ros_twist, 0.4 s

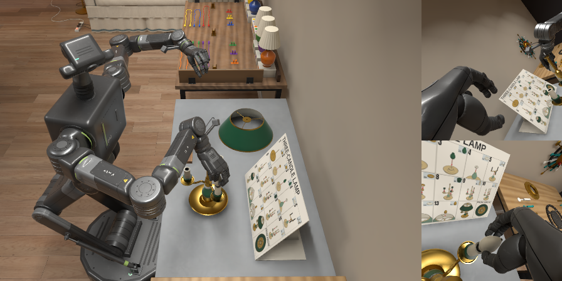R 505 -88 241, 1 0 -100, 83 -55 1, 24, tips 14 28 124, 24 67 125, 6 67 125, -10 43 56, -22 42 51. L 363 374 395, 48 -52 -70, -48 51 -71, 40, tips 15 -19 125, 23 -74 126, 6 -74 125, -10 -40 66, -21 -39 60. Base. Camera 612 -890 1197, -12 72 -69, 99 16 0

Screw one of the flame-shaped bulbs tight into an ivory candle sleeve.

right_twist: {linear: {x: -0.001, y: -0.002, z: 0.000}, angular: {x: 0.00, y: 0.00, z: 0.00}}
right_gripper: {position: 0.009}
right_thumb: {thumb_x: -0.005, thumb_y: -0.017, thumb_z: 0.003}
right_index: {index_x: 0.003, index_y: 0.013, index_z: 0.002}
right_middle: {middle_x: 0.000, middle_y: 0.008, middle_z: 0.002}
right_ring: {ring_x: 0.000, ring_y: 0.000, ring_z: 0.000}
right_little: {little_x: 0.000, little_y: 0.000, little_z: 0.000}
left_twist: {linear: {x: 0.000, y: -0.001, z: 0.000}, angular: {x: 0.00, y: 0.00, z: 0.00}}
left_gripper: {position: 0.040}
left_thumb: {thumb_x: 0.000, thumb_y: 0.000, thumb_z: 0.000}
left_index: {index_x: 0.000, index_y: 0.000, index_z: 0.000}
left_middle: {middle_x: 0.000, middle_y: 0.000, middle_z: 0.000}
left_ring: {ring_x: 0.000, ring_y: 0.000, ring_z: 0.000}
left_little: {little_x: 0.000, little_y: 0.000, little_z: 0.000}
cmd_vel: {linear: {x: 0.000, y: 0.000}, angular: {z: 0.000}}
